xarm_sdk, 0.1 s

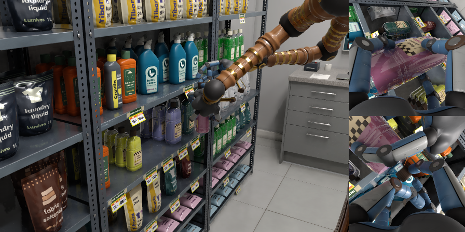R 641 -79 1219, 70 63 -34, 25 23 94, 0, tips 0 34 122, 24 -5 174, 0 32 179, -25 -5 175. L 634 -73 1096, 50 -67 -55, -80 -11 -59, 86, tips 0 56 178, 50 2 178, -3 -49 178, -50 -2 178. Camera -7 1270 1581, 48 -81 -33, -86 -51 0
right.set_servo_cartesian([641.3, -79.4, 1219.1, 109.9, 0.1, 131.8])
right.set_gripper_position(0)
right.move_thumb(0.0, 34.3, 121.9)
right.move_index(23.6, -5.4, 173.5)
right.move_middle(0.0, 32.2, 178.9)
right.move_ring(-25.2, -4.6, 175.0)
left.set_servo_cartesian([634.1, -73.2, 1095.9, -132.8, -36.2, -114.6])
left.set_gripper_position(374)
left.move_thumb(0.0, 56.3, 178.1)
left.move_index(50.1, 2.5, 178.0)
left.move_middle(-3.4, -49.2, 177.9)
left.move_ring(-49.5, -2.0, 178.0)

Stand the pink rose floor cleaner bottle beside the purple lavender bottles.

right.set_servo_cartesian([640.7, -80.0, 1217.9, 110.1, 0.1, 131.8])
right.move_thumb(0.0, 34.2, 121.9)
right.move_index(31.6, -4.9, 172.6)
right.move_middle(0.0, 32.6, 178.4)
right.move_ring(-33.5, -5.4, 174.4)
left.set_servo_cartesian([634.3, -73.4, 1098.0, -132.3, -36.3, -114.9])
left.set_gripper_position(308)
left.move_thumb(0.0, 39.6, 173.5)
left.move_index(26.3, -6.6, 170.0)
left.move_middle(5.0, -26.6, 169.9)
left.move_ring(-25.3, 7.4, 168.9)
